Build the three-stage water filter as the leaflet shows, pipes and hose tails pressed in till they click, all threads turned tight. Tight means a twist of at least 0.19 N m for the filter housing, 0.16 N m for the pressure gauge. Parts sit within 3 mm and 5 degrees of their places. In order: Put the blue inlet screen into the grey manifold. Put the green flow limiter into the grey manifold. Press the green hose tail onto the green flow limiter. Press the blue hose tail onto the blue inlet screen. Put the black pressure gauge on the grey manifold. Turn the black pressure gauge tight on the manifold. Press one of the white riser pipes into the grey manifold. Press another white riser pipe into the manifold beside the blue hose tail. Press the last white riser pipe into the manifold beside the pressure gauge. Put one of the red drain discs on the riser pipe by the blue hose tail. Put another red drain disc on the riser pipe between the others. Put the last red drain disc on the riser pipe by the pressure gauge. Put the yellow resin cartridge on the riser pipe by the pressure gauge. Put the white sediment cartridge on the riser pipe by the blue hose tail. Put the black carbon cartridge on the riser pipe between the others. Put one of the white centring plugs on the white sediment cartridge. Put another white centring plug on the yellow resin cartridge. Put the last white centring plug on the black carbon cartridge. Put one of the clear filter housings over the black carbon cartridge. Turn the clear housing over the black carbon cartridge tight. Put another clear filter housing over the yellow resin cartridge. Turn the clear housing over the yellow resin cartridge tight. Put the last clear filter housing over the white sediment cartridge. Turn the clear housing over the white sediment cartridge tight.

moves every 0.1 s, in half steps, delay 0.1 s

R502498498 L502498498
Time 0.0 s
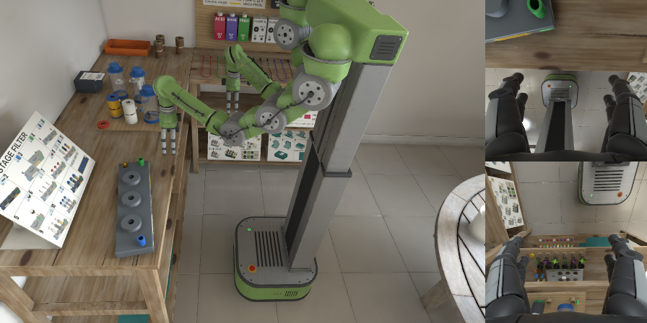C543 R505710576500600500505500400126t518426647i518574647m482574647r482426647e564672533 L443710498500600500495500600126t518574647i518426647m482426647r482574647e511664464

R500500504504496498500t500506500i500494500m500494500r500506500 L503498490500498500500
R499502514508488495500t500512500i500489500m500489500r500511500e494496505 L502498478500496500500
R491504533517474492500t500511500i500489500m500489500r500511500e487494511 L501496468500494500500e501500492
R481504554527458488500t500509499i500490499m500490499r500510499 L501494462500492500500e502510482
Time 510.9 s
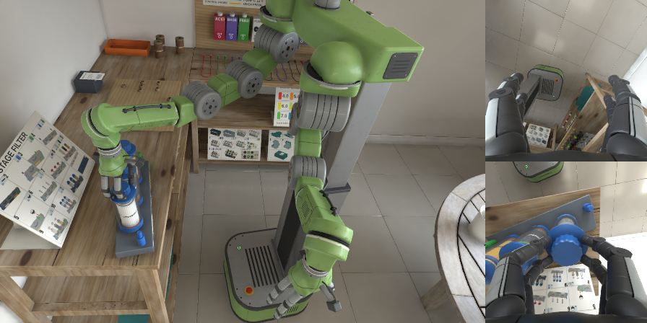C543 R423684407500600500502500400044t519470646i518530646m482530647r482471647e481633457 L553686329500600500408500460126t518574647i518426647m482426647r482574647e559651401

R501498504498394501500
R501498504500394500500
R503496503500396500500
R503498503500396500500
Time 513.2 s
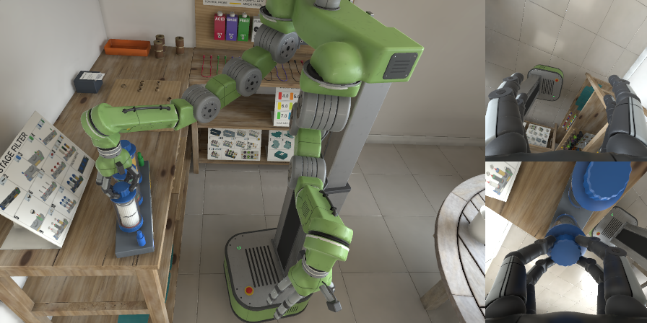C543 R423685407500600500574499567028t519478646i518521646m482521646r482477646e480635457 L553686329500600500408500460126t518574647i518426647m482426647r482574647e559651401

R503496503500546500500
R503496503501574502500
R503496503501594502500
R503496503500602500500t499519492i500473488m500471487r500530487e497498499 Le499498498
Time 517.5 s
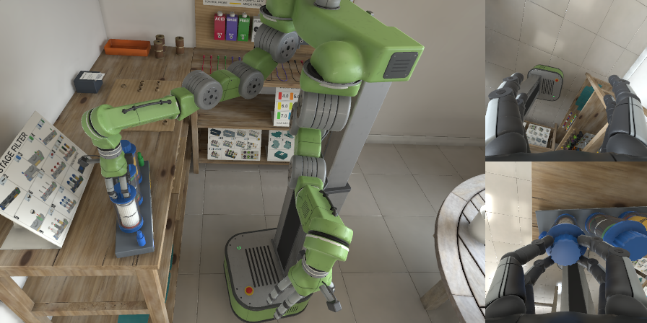C543 R423685407500600500476500597036t519474645i518525645m482525646r482473646e482624458 L553686329500600500408500460126t518574647i518426647m482426647r482574647e559651401

R503498503500454500500t499497501i500503501m500504501
R503498503500428500500i500503501
R503500503500406500500m500502500e497520499 Le499498498
R503500503500396500500
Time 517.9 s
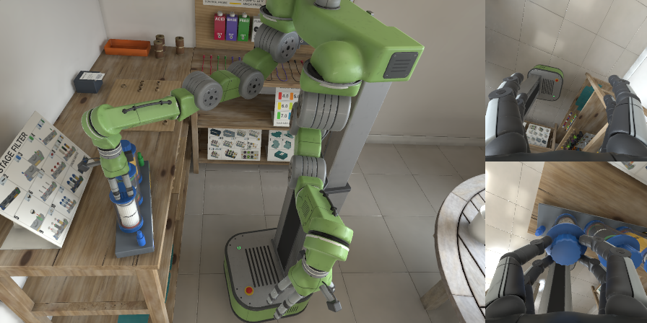C543 R423685407500600500438500579042t518471646i518529646m482529647r482471647e482626458 L553686329500600500408500460126t518574647i518426647m482426647r482574647e559651401

R503498503500396500500i500501500
R501498504500396500500
R501498504499396498500
R503498503499396498500
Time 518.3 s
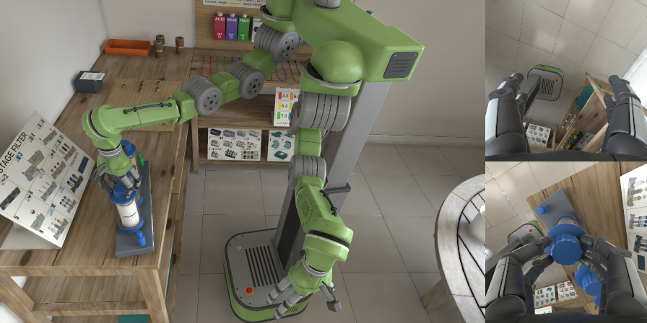C543 R423685407500600500402500521043t518471646i518530646m482530647r482471647e482629458 L553686329500600500408500460126t518574647i518426647m482426647r482574647e559651401

R503496503498394501500
R501498504498394501500
R501500504500396500500e497512497
R503498503500396500500
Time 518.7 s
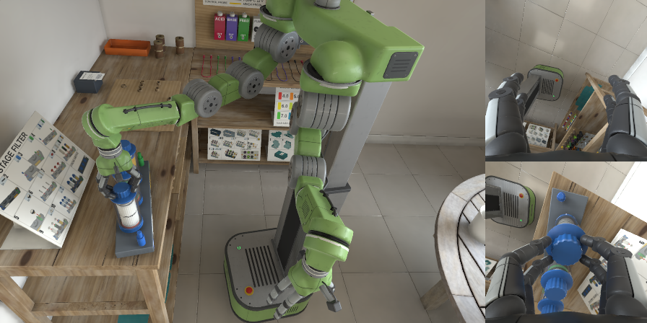C543 R423685407500600500417500444043t518471646i518530646m482530647r482471647e481631458 L553686329500600500408500460126t518574647i518426647m482426647r482574647e559651401

R503498503500394500500
R503498503500396500500
R503498503500396500500
R501498504500396500500
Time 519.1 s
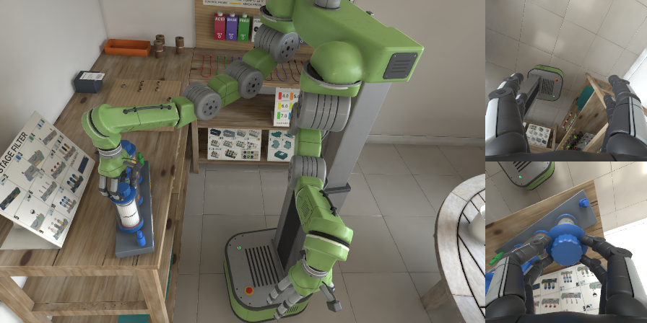C543 R423685407500600500491500400043t518471646i518530646m482530647r482471647e481634458 L553686329500600500408500460126t518574647i518426647m482426647r482574647e559651401

R501498504500396500500
R503498503500394500500
R503498503500394500500
R503498503500396500500
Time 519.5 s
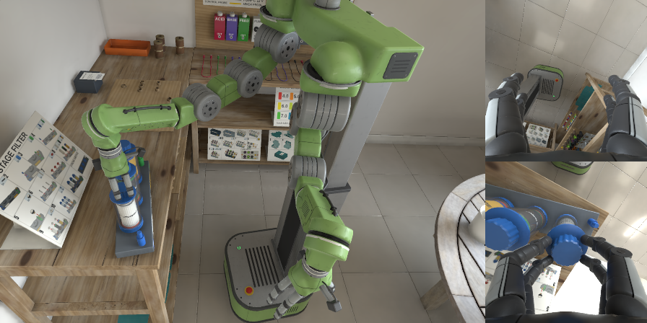C543 R423685407500600500566500424043t518471646i518530646m482530647r482471647e481635457 L553686329500600500408500460126t518574647i518426647m482426647r482574647e559651401

R503498503500396500500
R503498503500396500500
R501496502498396501500
R503498503500394500500
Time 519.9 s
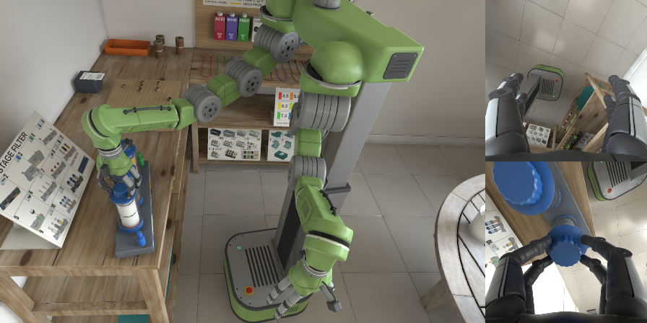C543 R423685407500600500600500493043t518471646i518530646m482530647r482471647e481635457 L553686329500600500408500460126t518574647i518426647m482426647r482574647e559651401

R503500503500396500500t500501501i500498500m500498500r500501500
R503498503500414500500t500504500i500493499m500493499r500507499
R501498504500434500500t500501500i500499500m500499500r500501500
R501498504500462500500
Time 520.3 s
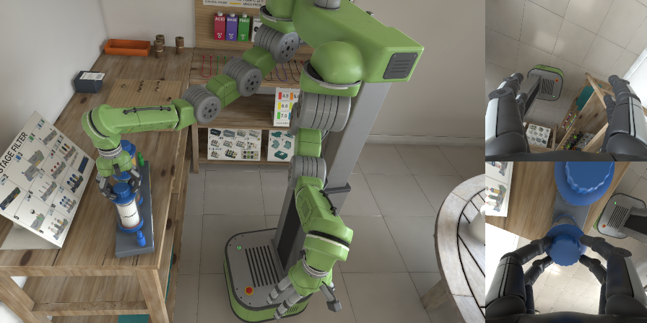C543 R423685407500600500581500559038t518473646i518526646m482526646r482474646e481636457 L553686329500600500408500460126t518574647i518426647m482426647r482574647e559651401

hold
R503498503i500501500m500501500
Rt500502500i500498500m500498500r500502500
Rt500504500i500495500m500495500r500505500
Rt500504500
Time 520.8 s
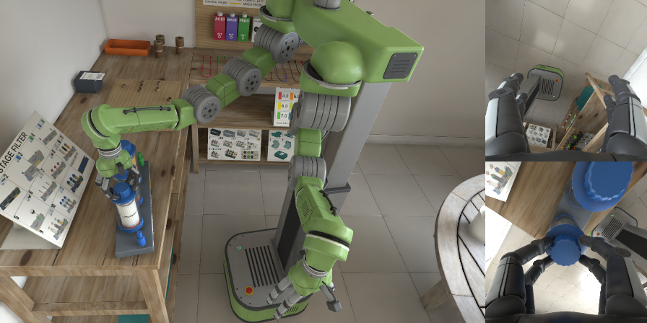C543 R423685407500600501574499568038t518473646i518527646m482527646r482473647e481636457 L553686329500600500408500460126t518574647i518426647m482426647r482574647e559651401

Rt500504500i500496500m500495500r500501500
Rt500503499i500495499m500495499r500506498
Rt500514495i500480493m500480493r500521492
Rt500523490i500467485m500467485r500534484
Rt500526489i500464482m500464482r500538482
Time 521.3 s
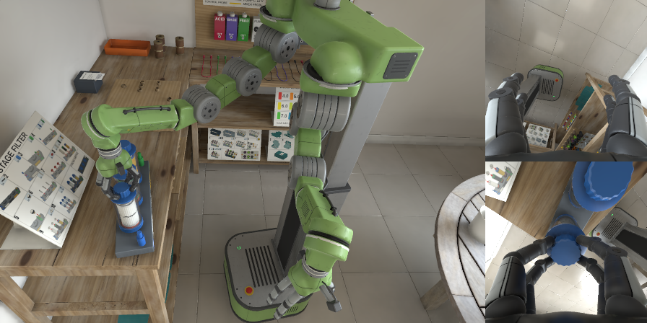C543 R423685407500600501574499568029t518477646i518522646m482522646r482477646e481636457 L553686329500600500408500460126t518574647i518426647m482426647r482574647e559651401

R503496503498502501500
R503496503498522501500i500466483
R503496503500548500500
R503496503500574500500
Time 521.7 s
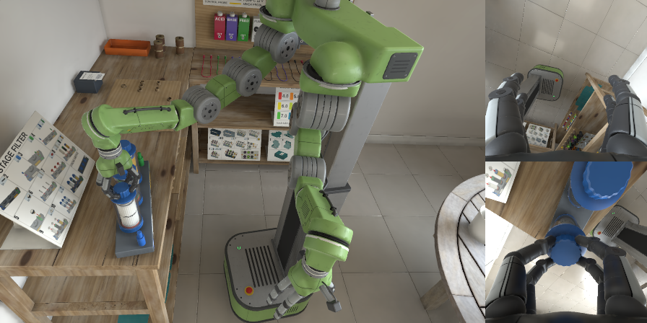C543 R423685407500600500581500558027t519478645i518521645m482521646r482478646e481636457 L552686329500600500408500460126t518574647i518426647m482426647r482574647e559651401

R503496503500592500500
R502496506500602500500
R502496506501606502500e498500501 Le499498498
R504496505501606502500
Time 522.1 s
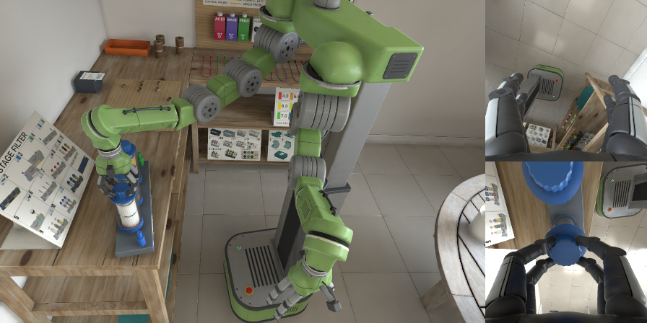C543 R423686407501600500600499502027t519478645i518521645m482521646r482478646e481635457 L553686329500600500408500460126t518574647i518426647m482426647r482574647e559651401

R504496505500604500500
R502496506500604500500
R504496505500606500500
R504496505500606500500
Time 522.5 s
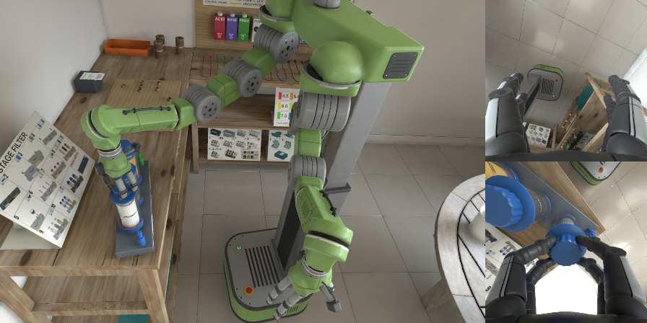C543 R423686407500600500572500430027t519478645i518521646m482521646r482478646e481635457 L552686329500600500408500460126t518574647i518426647m482426647r482574647e559651401

R504496505500606500500e497496499
R504496505500604500500
R504496505500604500500
R504496505500606500500
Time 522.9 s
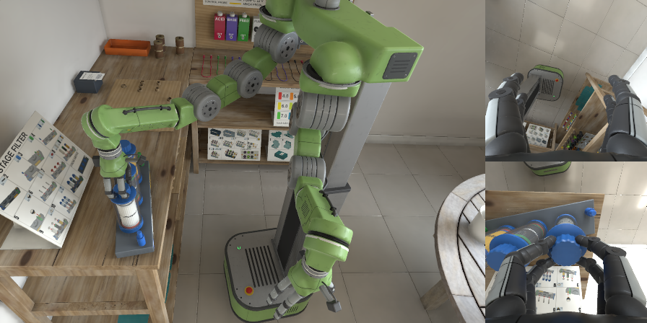C543 R423686407500600500500500400027t519478645i518521646m482521646r482478646e481634458 L552686329500600500408500460126t518574647i518426647m482426647r482574647e559651401

R504496505502606499500e499490498
R504496505502604499500
R504496505500604500500
R504496505500604500500
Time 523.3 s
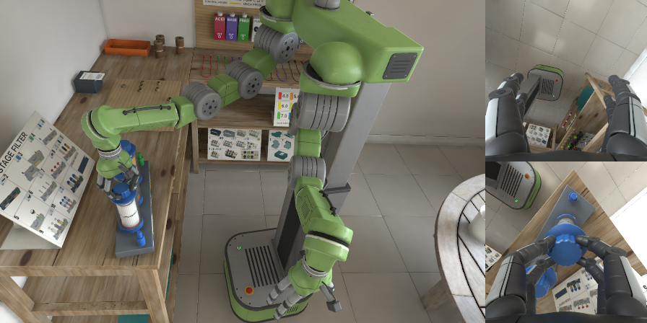C543 R423686407500600500422500437027t519479645i518521645m482521646r482478646e481632458 L552686329500600500408500460126t518574647i518426647m482426647r482574647e559651401

R504496505500606500500
R504496505500606500500e499490498 Le499498498
R504496505500606500500
R504496505500604500500
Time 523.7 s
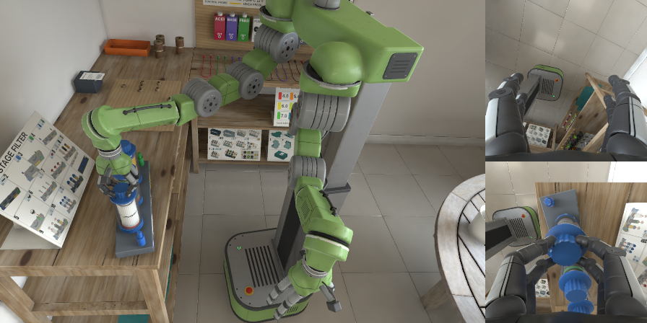C543 R423686407500600500400500503027t519479645i518521646m482521646r482478646e481630458 L553686329500600500408500460126t518574647i518426647m482426647r482574647e559651401

R504496505500604500500
R504496505500604500500e498482501
R504496505500602500500
R503496503500588500500
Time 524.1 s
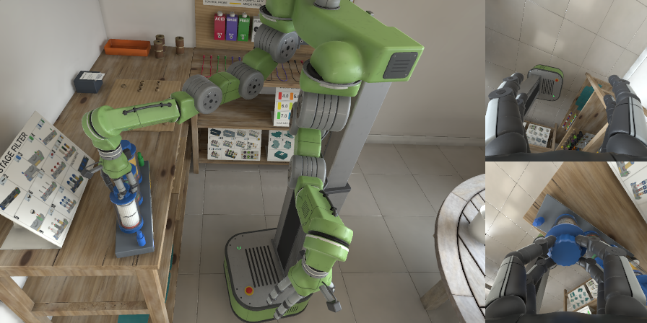C543 R423686407500600500432500573027t519478645i518521645m482521646r482478646e482627458 L553686329500600500408500460126t518574647i518426647m482426647r482574647e559651401

R503496503500566500500e497488499
R504496505500536500500t499523490i501465482m501466482r501535483
hold
R503496503500502500500
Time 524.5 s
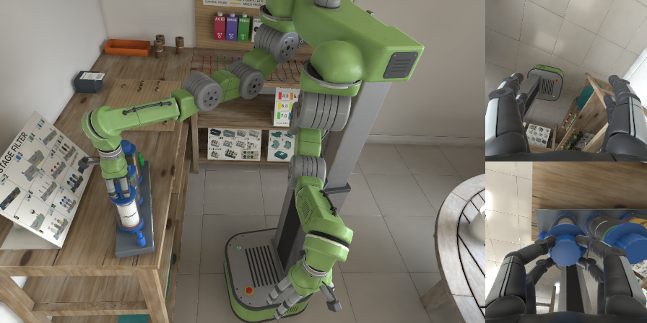C543 R423686407500600500476500597027t519478645i518521645m482521646r482478646e482625458 L552686329500600500408500460126t518574647i518426647m482426647r482574647e559651401

Ri501466483m501466483r501535483
Ri501466482m501466482r501535483
Rt499519492i501471487m501471487r501529487
Rt500507498i500488497m500488497r500512497
Rt500499500i500500501m500501500r500500501
Rt500499500i500501500r500499500
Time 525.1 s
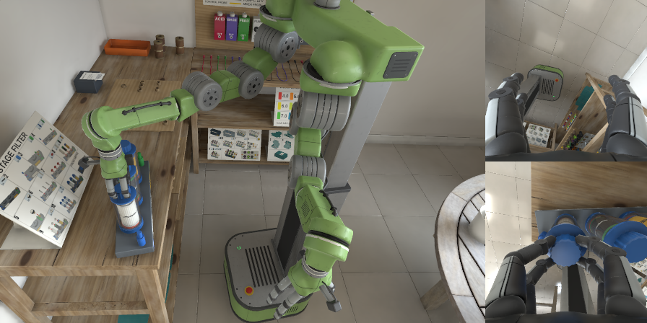C543 R423686407500600501476500597029t519477646i518522646m482522646r482477646e482625458 L553686329500600500408500460126t518574647i518426647m482426647r482574647e559651401

Rt500499499i500501499m500501499r500499499
Rt500499499i500502499m500501499r500499499
Rt500498500i500502500m500502500r500498500
Ri500502500m500502500r500498500
R503498503498498501500t500497500i500502500m500503500r500498500
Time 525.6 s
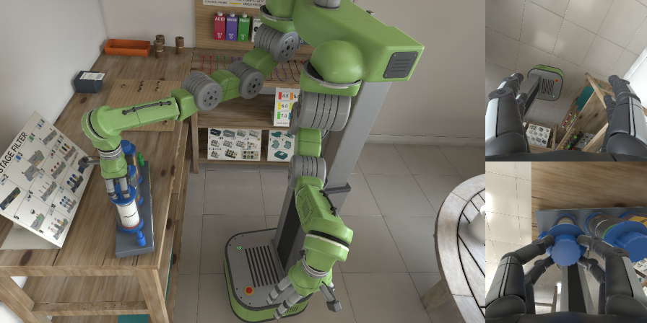C543 R423686407500600500476500597035t519474645i518525646m482525646r482474646e481624458 L553686329500600500408500460126t518574647i518426647m482426647r482574647e559651401

R503498503498478501500t499497500i500505500m500505500r500497500
R504498505500454500500t499497501
R501498504500428500500r500498500
R501500504500406500500i500501501m500501501
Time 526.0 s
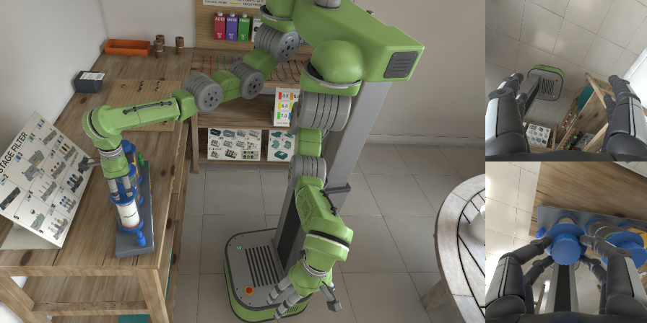C543 R423686408500600500453500588043t518471646i518529646m482529646r482471646e482626458 L553686329500600500408500460126t518574647i518426647m482426647r482574647e559651401

R501498504500396500500e497518497
R503498503500396500500
R503498503500396500500
R503498503500394500500
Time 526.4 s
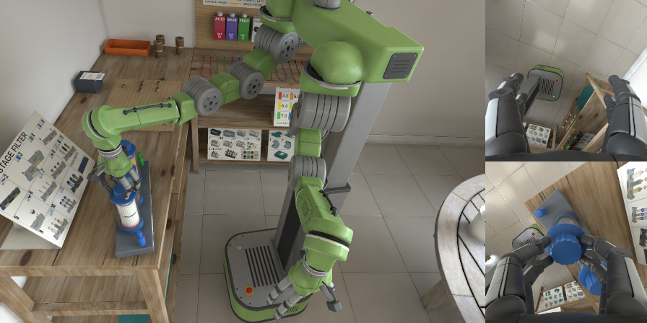C543 R423686408500600500402500521044t518470646i518530647m482530647r482471646e481630458 L553686329500600500408500460126t518574647i518426647m482426647r482574647e559651401

R503498503500396500500
R503500503500396500500
R503498503500396500500
R501498504499396498500
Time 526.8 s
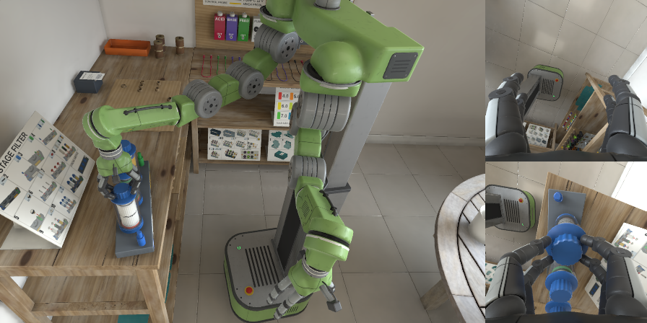C543 R423686408500600500412500453044t518470646i518530647m482530647r482471646e481631458 L553686329500600500408500460126t518574647i518426647m482426647r482574647e559651401

R501498502499396498500
R501498504500394500500
R503498503500394500500
R503498503500396500500
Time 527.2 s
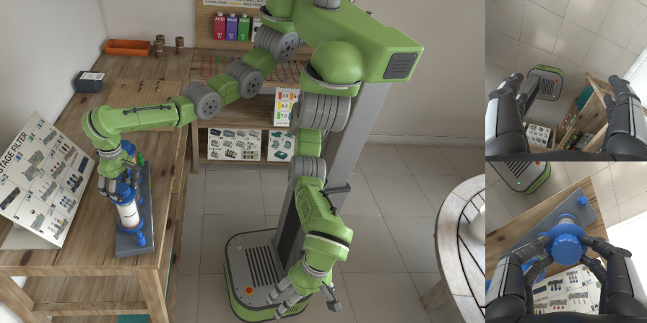C543 R423686408500600500482501402044t518470646i518530647m482530647r482471646e481633457 L553686329500600500408500460126t518574647i518426647m482426647r482574647e559651401

R503498503498396501500
R503498503500394500500
R503498503500396500500
R503498501500396500500
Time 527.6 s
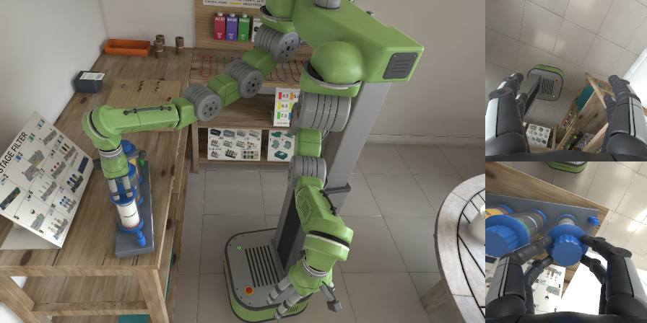C543 R423686407500600500549500413044t518470646i518530647m482530647r482471646e481634458 L553686329500600500408500460126t518574647i518426647m482426647r482574647e559651401

R501500504500396500500
R501498504500396500500
R503496503500394500500
R503496503500394500500
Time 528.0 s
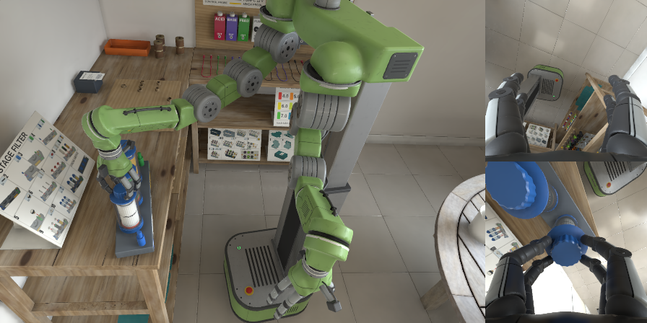C543 R423686407500600500597500474044t518470646i518530647m482530647r482471646e481635457 L553686329500600500408500460126t518574647i518426647m482426647r482574647e559651401

R503498503500396500500
R503500503498398501500t500502500i500498500m500498500r500501500
R503500503498412501500t500504499i500493498m500493498r500505499
R501498504500434500500t500501500i500498500m500499500r500501500
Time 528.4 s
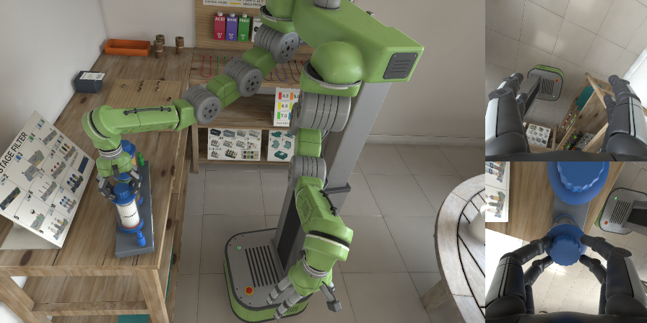C543 R423686407500600500587500549042t518471646i518529647m482529647r482471646e481636457 L553686329500600500408500460126t518574647i518426647m482426647r482574647e559651401

R501496504500464500500
R503498503500488500500r500499501
Rm500501500
Rt500502500i500497500m500498500r500501500
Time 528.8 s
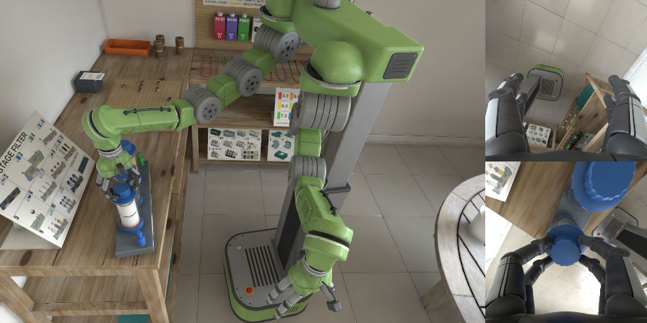C543 R423686407500600500574500568039t518472646i518527647m482528647r482472647e481636457 L553686329500600500408500460126t518574647i518426647m482426647r482574647e559651401

Rt500504500i500495500m500495500r500505500
Rt500504500i500495500
Rt500499500i500496500m500495500r500505500
Rt500504499i500494498m500494498r500506498
Rt500515495i500479492m500480493r500520493
Rt500521493i500472488m500472489r500528489
Rt500519493m500474489r500528489
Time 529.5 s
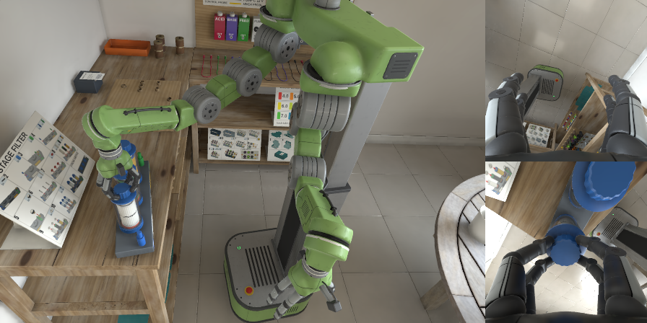C543 R423686407500600500574500568028t519477646i518521646m482522646r482477646e481636457 L553686329500600500408500460126t518574647i518426647m482426647r482574647e559651401

R503496503500502500500m500473489
R503496503500522500500t500518493i500473488m500473488r500528488
R503496503500546500500t499519493i500472488m500472488
R503496503500572500500t499519492i500472487m500472487r500529487
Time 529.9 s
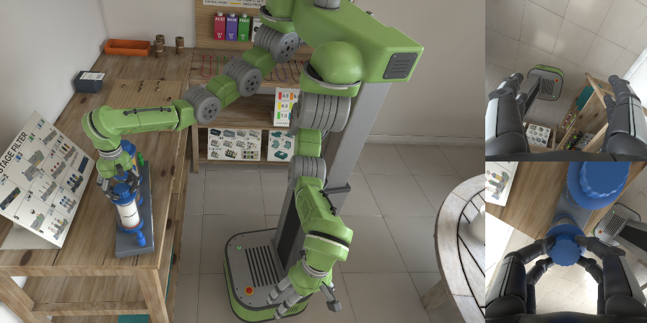C543 R423686407500600500584500554027t519477646i518520646m482521646r482477646e481636457 L553686329500600500408500460126t518574647i518426647m482426647r482574647e559651401

R501496504500592500500t499521492i500470486m500470486r500531486
R501496504500602500500t499524490i500466483m500466483r500535483e497500499 Le499498498
R501496504500602500500t499525489i500465482m500465482r500536482
R501496504500602500500
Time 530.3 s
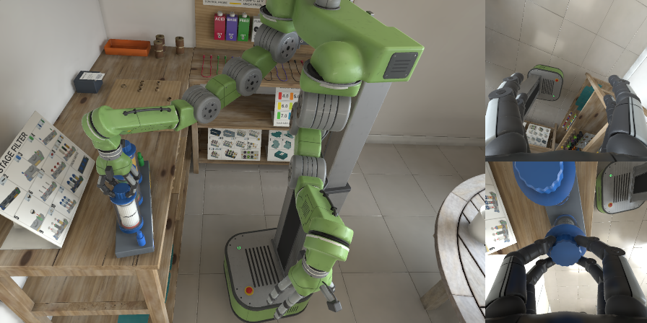C543 R423686407500600500599500484027t519478646i518520646m482521646r482478646e481636457 L553686329500600500408500460126t518574647i518426647m482426647r482574647e559651401

R502496506501604502500t499524490r500535483
R502496506501604502500
R502496506500604500500t499523490i500466483m500466483r500534483
R502496506500604500500
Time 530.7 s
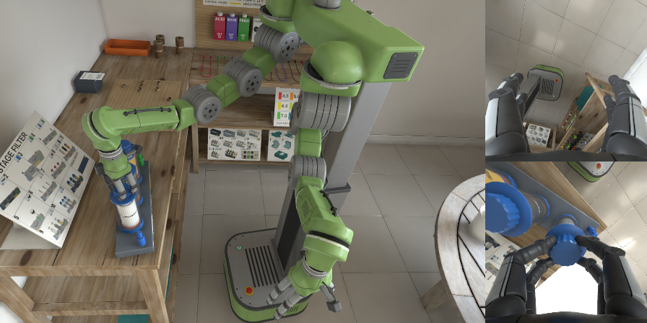C543 R423686407500600500566500425027t519478646i518520646m482521646r482478646e481636457 L553686329500600500408500460126t518574647i518426647m482426647r482574647e559651401

R502496506500604500500
R504496505500602500500
R504496505500602500500
R504496505500604500500
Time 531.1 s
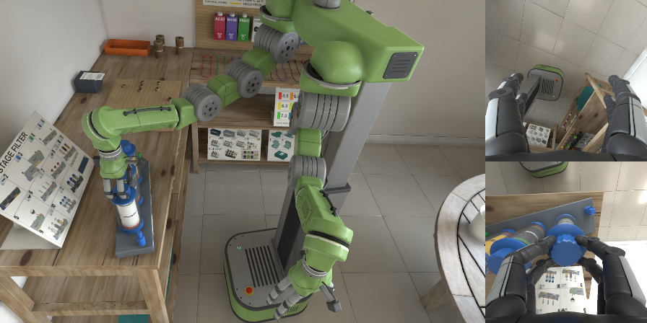C543 R423687407500600500484500401027t519478646i518521646m482521646r482478646e481634458 L552686329500600500408500460126t518574647i518426647m482426647r482574647e559651401

R504496505500604500500e499492498
R504496505502602499500
R504496505502602499500
R504496505500602500500e500492500
